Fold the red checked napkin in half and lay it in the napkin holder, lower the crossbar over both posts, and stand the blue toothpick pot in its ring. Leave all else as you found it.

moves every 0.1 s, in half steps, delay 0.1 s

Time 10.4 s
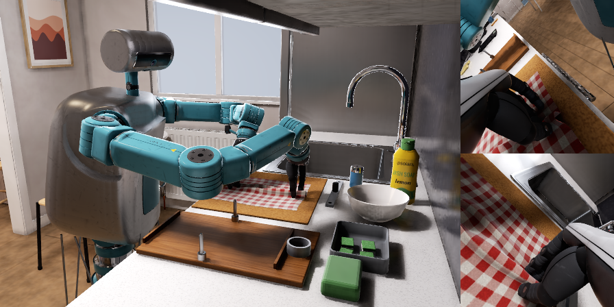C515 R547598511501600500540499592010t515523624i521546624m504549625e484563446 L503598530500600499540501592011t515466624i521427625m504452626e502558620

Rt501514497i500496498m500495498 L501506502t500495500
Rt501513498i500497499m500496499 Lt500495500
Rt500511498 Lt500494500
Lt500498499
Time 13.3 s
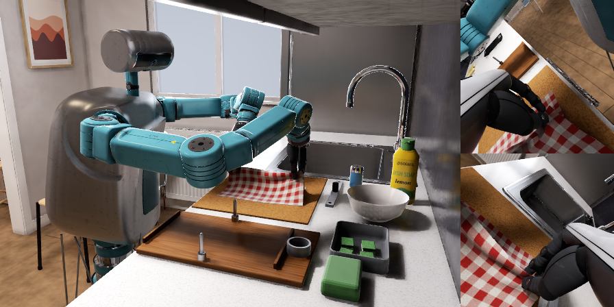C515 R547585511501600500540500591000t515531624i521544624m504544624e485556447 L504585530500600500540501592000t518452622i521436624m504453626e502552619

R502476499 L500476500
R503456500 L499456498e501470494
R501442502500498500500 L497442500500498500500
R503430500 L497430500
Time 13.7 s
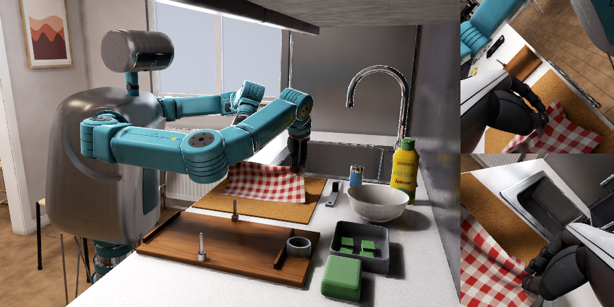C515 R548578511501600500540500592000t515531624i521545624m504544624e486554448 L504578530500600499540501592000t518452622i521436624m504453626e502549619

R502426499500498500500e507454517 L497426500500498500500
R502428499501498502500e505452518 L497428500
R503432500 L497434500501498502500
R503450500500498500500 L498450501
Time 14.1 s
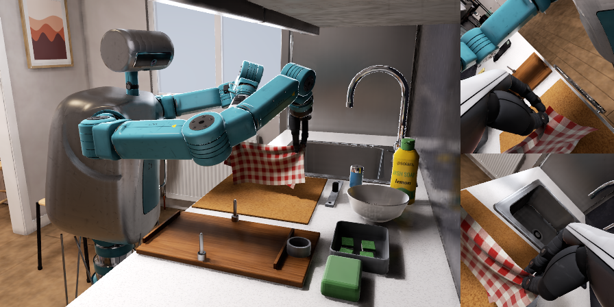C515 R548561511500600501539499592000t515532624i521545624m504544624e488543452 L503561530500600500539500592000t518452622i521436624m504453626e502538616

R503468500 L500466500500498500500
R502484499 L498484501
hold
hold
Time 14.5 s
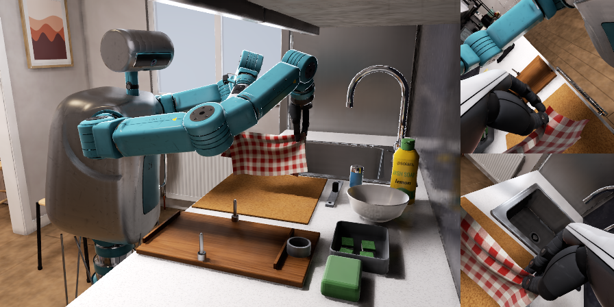C515 R548557511500600501538499592000t515532624i521545624m504544624e488540454 L503557530500600500538500593000t518452622i521436624m504453626e501536615

L500502500
hold
hold
hold
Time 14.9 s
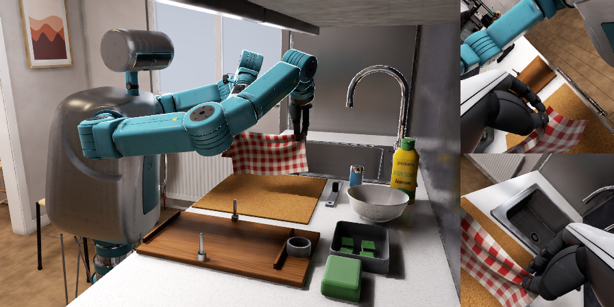C515 R548557511500600501538499592000t515532624i521545624m504544624e488540454 L503557530500600500538500593000t518452622i521436624m504453626e501536615

hold
hold
hold
hold
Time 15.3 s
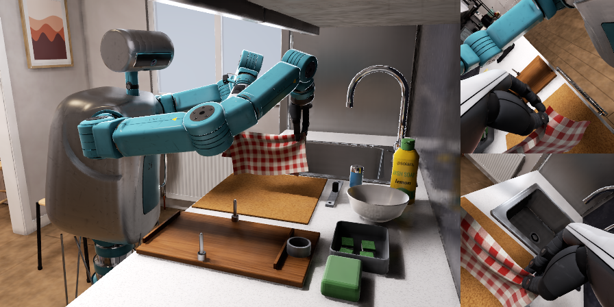C515 R548557511500600501538499592000t515532624i521545624m504544624e488540454 L503557530500600500538500593000t518452622i521436624m504453626e501536615

hold
hold
B499497500
B496488500
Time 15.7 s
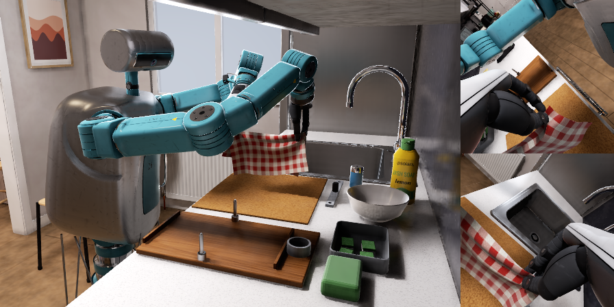C515 R548557511500600501538499592000t515532624i521545624m504544624e488540454 L503557530500600500538500593000t518452622i521436624m504453626e501536615

B492476500
B488464500
B485454500
B483446500
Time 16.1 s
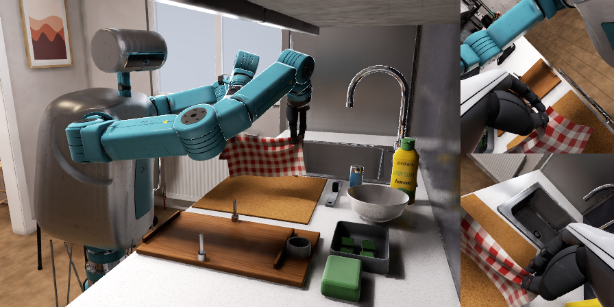C515 R542557497500600500538499592000t515532624i521545624m504544624e482540439 L497557515500600499538501593000t518452622i521436624m504453626e495536601

B481442500
B481441500
B481442500
B482445500
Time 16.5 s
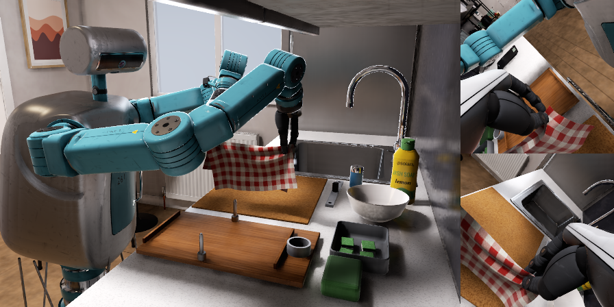C515 R533557475500600501538499592000t515532624i521545624m504544624e474540420 L488557493500600500538500593000t518452622i521436624m504453626e488536582

B484451500
B487460500
B491471500
B494482500
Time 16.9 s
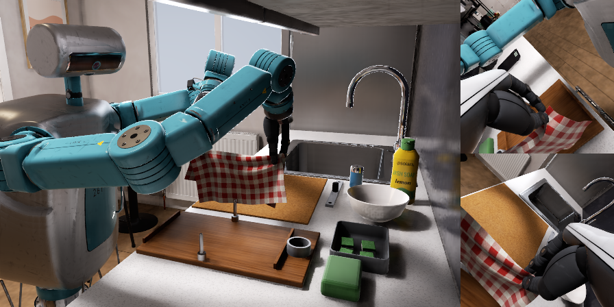C515 R525557454500600501538499592000t515532624i521545624m504544624e465540399 L480557473500600500538500593000t518452622i521436624m504453626e479536560

hold
hold
hold
hold
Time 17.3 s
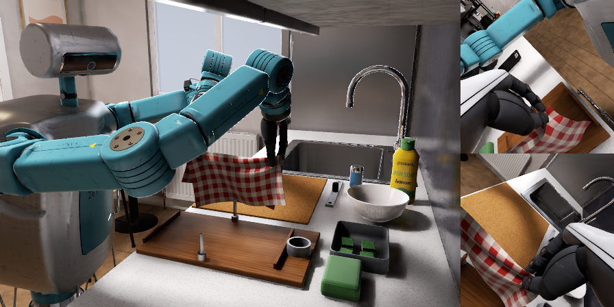C515 R524557453500600501538499592000t515532624i521545624m504544624e464541395 L479557471500600499538501593000t518452622i521436624m504453626e477536556

hold
hold
hold
R500500500 L500500500
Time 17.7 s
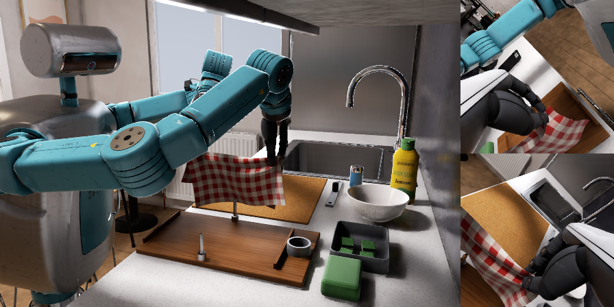C515 R524557452500600501538499592000t515532624i521545624m504544624e464540395 L479557471500600500538500593000t518452622i521436624m504453626e477536556

hold
hold
hold
hold
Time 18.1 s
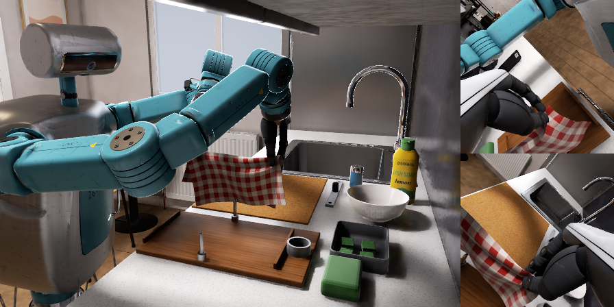C515 R524557452500600501538499592000t515532624i521545624m504544624e464540395 L479557470500600500538500593000t518452622i521436624m504453626e477536556

R500508497 L499508498
R500518497 L498518497
R500532493500498500500 L497534492500498500500
R498544490 L498544490
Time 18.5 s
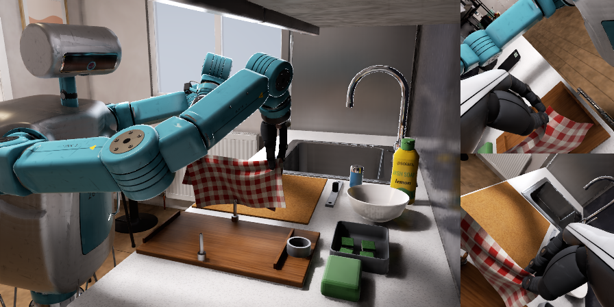C515 R524559452500600501538499592000t515532624i521545624m504544624e463542394 L478559470500600499538501593000t518452622i521436624m504453626e477537556

R495550482500498500500 L495548482
R493550476500498500500 L490548475500498500500
R489546471 L487548470
R488544469 L487546468
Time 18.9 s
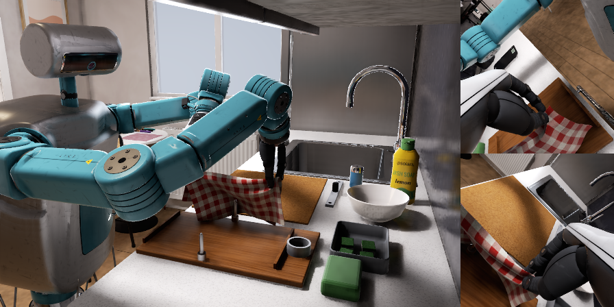C515 R522570447500600501537499593000t515532624i521545624m504544624e461550387 L477570465500600500536500593000t518452622i521436624m504453626e478543554

R487540465 L486542466e504512478
R486538459 L484538460
R483534455 L483534458
R483532455 L481532455
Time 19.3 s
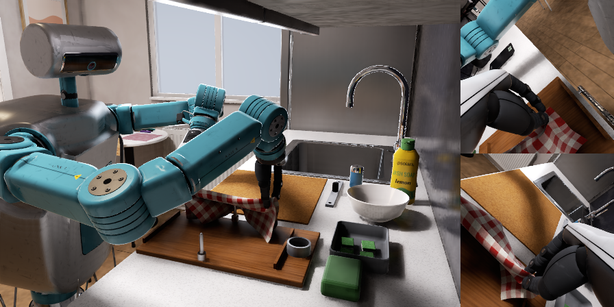C515 R519578440501600501537499593000t515532624i521545624m504544624e458554382 L474577458500600500536500593000t518452622i521436624m504453626e479545550

R483532455e473512465 L482534457
R485534457 L483536458
R486538459 L484538460
R485540462 L485542462
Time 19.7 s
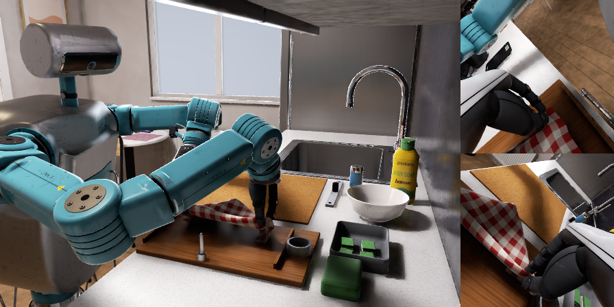C515 R515586431501600501537499593000t515532624i521545624m504544624e450558373 L470585448500600500536500593000t518452622i521436624m504453626e479549540

R487542465 L486542466
R489540471 L488542472
R493532480 L491532480
R495522486 L495522486
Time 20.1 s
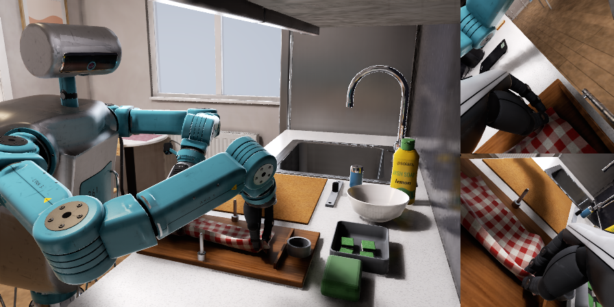C515 R513594424500600501537499593000t515532624i521545624m504544624e446562369 L468593442500600500536500593000t518452622i521436624m504453626e479553535

L497512492
Le500496500
Li500501500
hold
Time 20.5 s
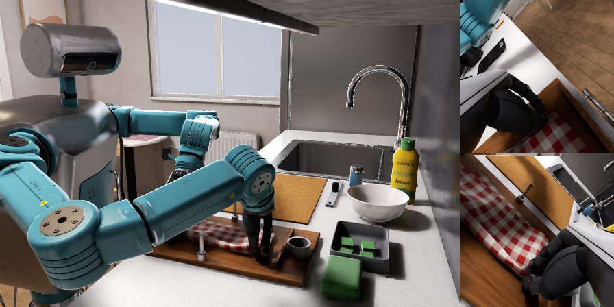C515 R513595424500600501537499593000t515532624i521545624m504544624e445563369 L467595441500600499536501593000t518452622i521436624m504453626e479553534

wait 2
Rt501508498i499497499m500501500 Lt498498499m500502498
Rt501504499i500506501m500509501 Lt498506501m500494499
Rt500499500i500516502m500516502 Lt497515502i500500501m500484501
Rt500497500i500518502m500514500 Lt497518502m500484501
Rt500496501i500517501m500513501 Lt498515501i500499501m501487500
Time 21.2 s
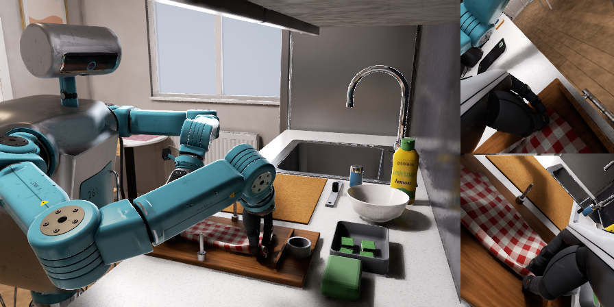C515 R513595424500600501537499593002t515533624i521549625m504551625e445563369 L467595441500600500536501593000t517457623i521436625m504447625e479553534

Ri500509499 Lt499507500m500495499
hold
Ri500500499
hold
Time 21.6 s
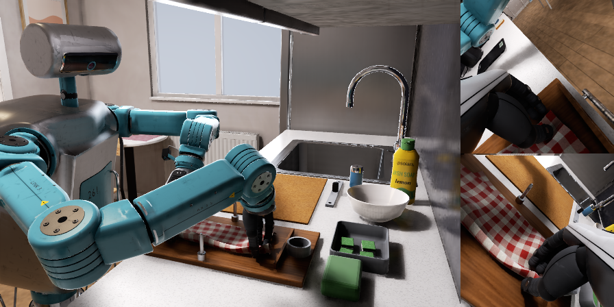C515 R513595424500600501537499593020t515529625i521565625m504564625e445563369 L467595441500600499536501593020t515471624i521436626m504435625e479553534

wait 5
R499500496 L499500498
R496500491 L497500492
R493498480 L493498480
R489496471 L489496471
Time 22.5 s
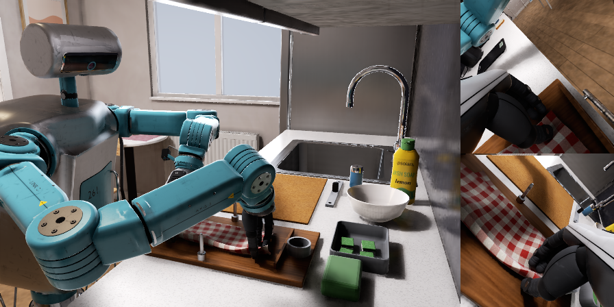C515 R512595422501600501537499593021t515529625i521564625m504564626e444563368 L467595440500600500536501593020t515471624i521436626m504435625e478553532

R487490468 L487488468e495484469
R488480469 L487478470e495466472
R493468476 L491468477e494460477
R495460482 L494462485e494466485
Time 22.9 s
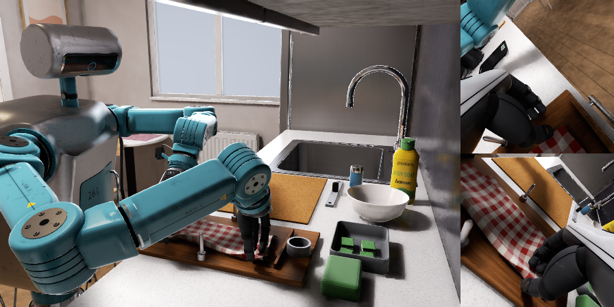C515 R510592416500600501537499593021t515529625i521564625m504564626e441562365 L464592434500600500536500593020t515471624i521436626m504435625e478549528

R496458491 L496458491e495468489
R498458497 L499458496e495462496
R500462500 L500462497e494462499
R501474502 L500474500
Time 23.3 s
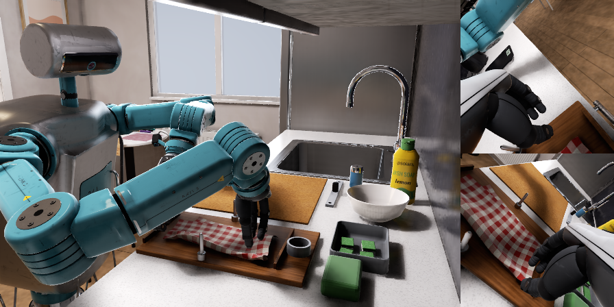C515 R509583414500600501537499593021t515529625i521564625m504564626e441558365 L464583432500600500536500593020t515471624i521436626m504435625e476542525

R500486500 L500484500
hold
hold
hold
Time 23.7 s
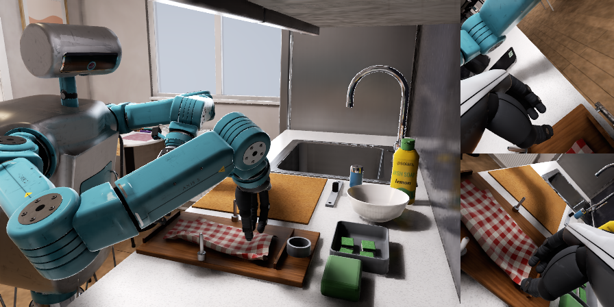C515 R509580414500600501537499593021t515529625i521564625m504564626e442557365 L464580432500600500536501593020t515471624i521436626m504435625e476538525

L501504512497500502500t500506500i500494500m500494500
L504508527492500503500t500508500i500492500m500492500
L510512549486500505500
L513516564480500507500
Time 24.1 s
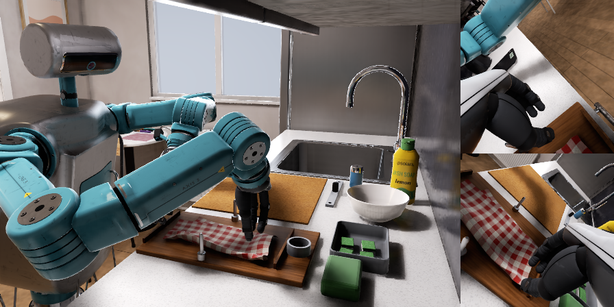C515 R509580414500600501537499593021t515529625i521564625m504564626e442557365 L465582437498600494536506593034t515477624i521429626m504428625e478542533

L515520573477500509500e510550605
L513524574480500509500e501552602
R500498500 L510530564484502509500e494550582
L509534547489502505500
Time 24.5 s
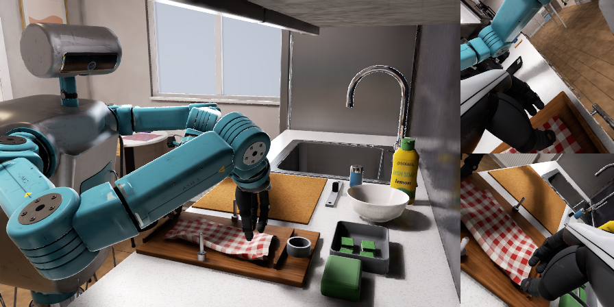C515 R509580414500600501537499593021t515529625i521564625m504564626e442557365 L467586450493598481535521591036t515478624i521428626m504427625e479549549

L507536531
L504532519
L502526510
L501520504
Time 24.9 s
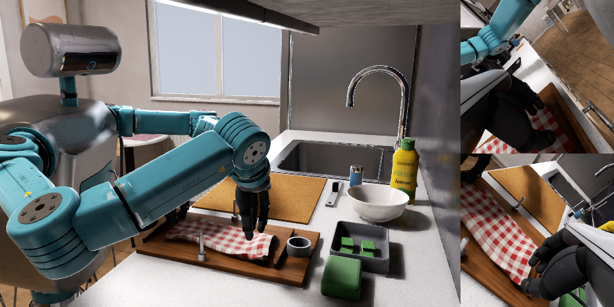C515 R509580414500600501537499593021t515529625i521564625m504564626e442557365 L468592456491597477536525590036t515479624i521428626m504427625e478557558

L501514502
L500508500
hold
L500504500
Lt500501501
hold
Lt501501501
hold
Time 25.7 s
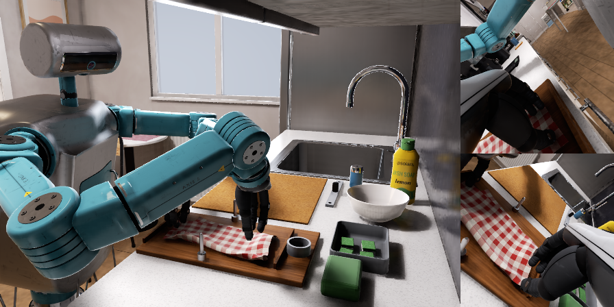C515 R509580414500600501537499593021t515529625i521564625m504564626e442557365 L468594456491597477536524590035t515478624i521428626m504427625e477559559

L500502500
Lt500502500
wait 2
L501502502t500503500
L505502507
L507502510
L508504511t500503501
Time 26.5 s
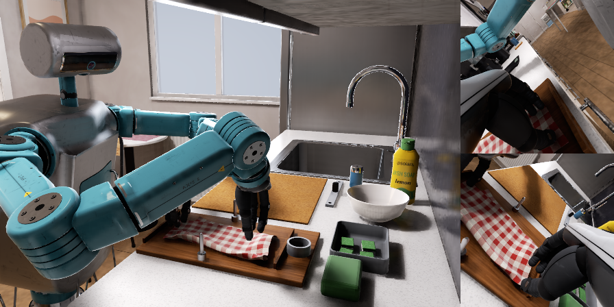C515 R509580414500600501537499593021t515529625i521564625m504564626e442557365 L469594457491597477536524590035t515478624i521428626m504427625e477559559

L509504513
L510504515
L510506515
L509506513t500505501
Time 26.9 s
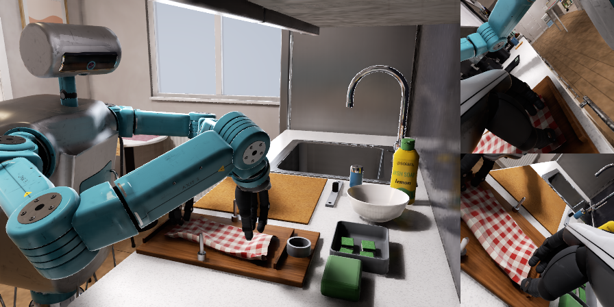C515 R509580414500600501537499593021t515529625i521564625m504564626e442557365 L471594460491597477536524590034t516476624i521428626m504427625e477559562

L509506513t500506501
L508506511t500507501
L507506510
Lt499508500
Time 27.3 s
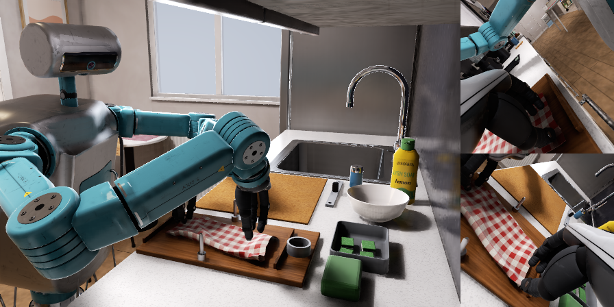C515 R509580414500600501537499593021t515529625i521564625m504564626e442557365 L472595462491597477536524590033t516476624i521428626m504427625e476560563

Lt499509500
hold
Lt499508501
Lt499508501
Rt500498500i500503501m500503500 Lt499510501i500498500m500498500
R501504504500502500500t500492500i500508501m500508500 L502500499
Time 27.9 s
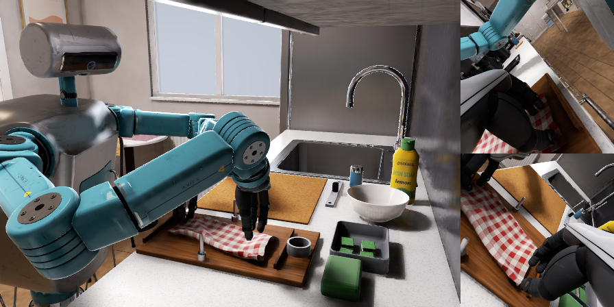C515 R509580414500600501537499593021t515529625i521564625m504564626e442557365 L472594462491597477536524590036t515478624i521428626m504427625e476560564

R500508507500506500500t500491500i500509501m500510500 L501492494503504498500t499510501
R500514510500514500500i500507500m500507500 L499480481509508496500
R499518513500518500500 L496472466513512494500t500501500
R499524516501518502500 L492474450518516490500t501495500
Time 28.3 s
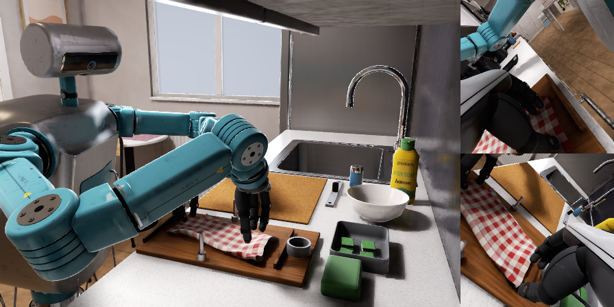C515 R509582416500600501541499591037t515521625i521573626m504573626e441557365 L473593461492598481538521590047t514488625i521426626m504426625e477558561

R500526514501516502500t500499500 L490482441522520489500t501493499
R500528510500514500500 L490496444520518491500
R497530507500510500500 L492508454516514491500
R499532506 L496520473508508494500t500499500
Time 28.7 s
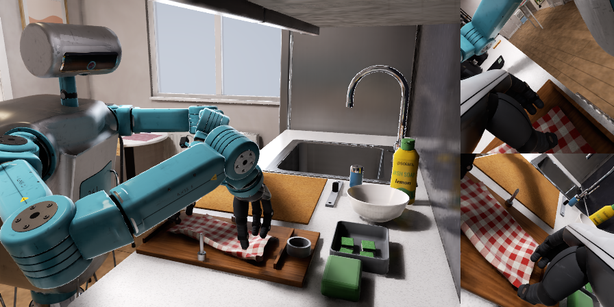C515 R509587418500600501552500586040t515520625i521574626m504574626e439559364 L471589450497600495551506586041t515482624i521426626m504426625e479550542

R501534504500502500500 L499528488503504498500e499502481
R501530502e495504496 L500528497
R500522500 L500522500
R499514498 L498516501
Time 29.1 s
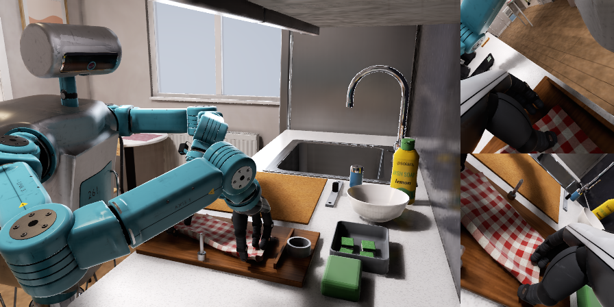C515 R509594419500600501554500584040t515520625i521574626m504574626e438561363 L470595447499600500554501584040t515481624i521426626m504426625e479551536

R500510500 L500510500
R500504500
hold
hold
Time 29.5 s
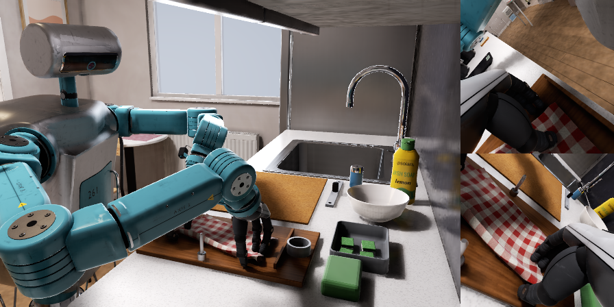C515 R509596419500600501554500584040t515520625i521574626m504574625e438562363 L470596447499600500554501584040t515481624i521426626m504426625e479552536

hold
R500502500
R500504500
R500506500 L500504500500500500500
Rm501501500
Lt499500500
hold
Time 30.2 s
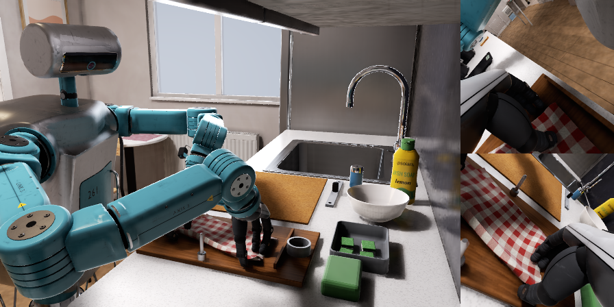C515 R509596419500600501554499584039t515520625i521574626m504574625e438562363 L470596447500600500554501584040t515481624i521426626m504426625e479551536

Rm500501500
hold
R500506500
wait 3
Rt500506500i500495500m500496501 Lt500495500i500506500m500505500
Rm500496500
Ri500495500m500495500 Li500506500m500505500
Rt500505500i500494500m500495500 Lt500496500i500506500m500505500
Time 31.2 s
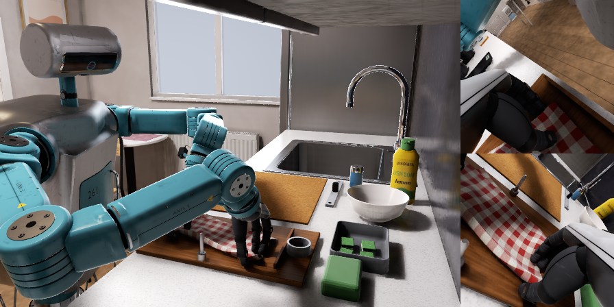C515 R509596419500600501554499584032t515524625i521571626m504571625e438562363 L470596447500600500554500584033t515478624i521431626m504430625e479551536

R500506497t500505500i500494500m500495500 Lt500496500i500506500m500505500
Rt500505500i500494500m500495500 Lt500496500i500506500m500505500
Rt500505500i500494500m500495500 Lt500495500i500506500m500505500
Rt500505500i500494500m500496500 Lt500495500i500506500m500505500
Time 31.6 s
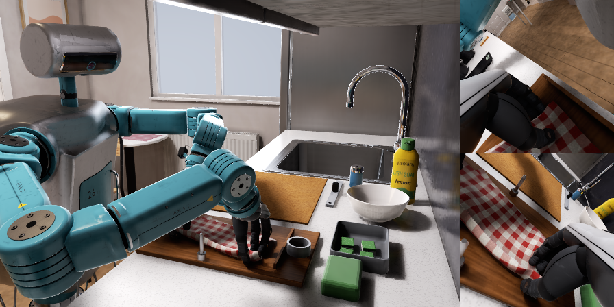C515 R509596419500600501554499584021t515529625i521565626m505565625e438562363 L470596447500600500554500584024t515476624i521438626m504435625e479551536

Rt500505499i500494499m500495500 Lt500495500i500507500m500505500
R499506498t500505499i500493499m500495500 Lt500494500i500507500m500505500
Rt500505500i500494500m500496500 Lt501494500i500507500m500505500
Rm500496500 L500504500t501494500i500507499m500505500
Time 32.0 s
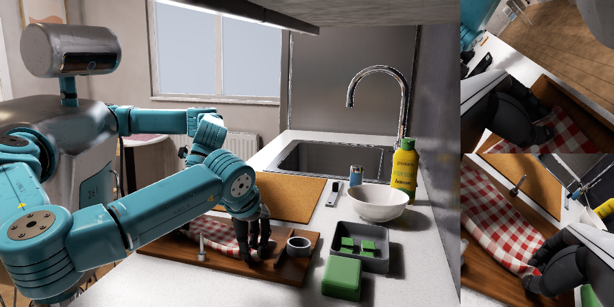C515 R509596419500600501554499584010t516534624i521559625m505560625e438562363 L470596447500600500554500584015t514472625i521444626m504441625e479551536

Rt499503500i500495500m500496500 Lt501493500i500508498m500505500
Rt499505500i500493500m500496501 Lt500493500m500506500
R500506497t500505500i500493499m500496500 Lt500492500m500506500
Rt500505500i500493499m500495500 L500504500t500497499m501506499
